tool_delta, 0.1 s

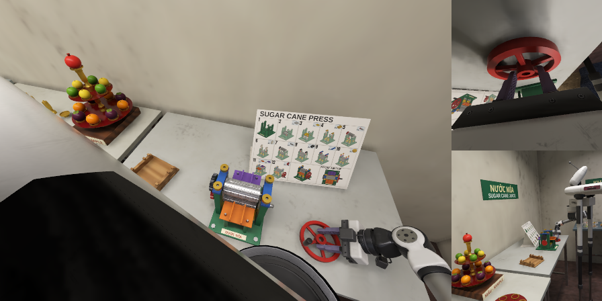R 328 645 163, -60 76 24, -38 -1 -92, 43. Base. Head 34 49. Camera 670, 0 75 66, 100 0 0

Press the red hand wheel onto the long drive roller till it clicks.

R500500500500500500500 B500500500
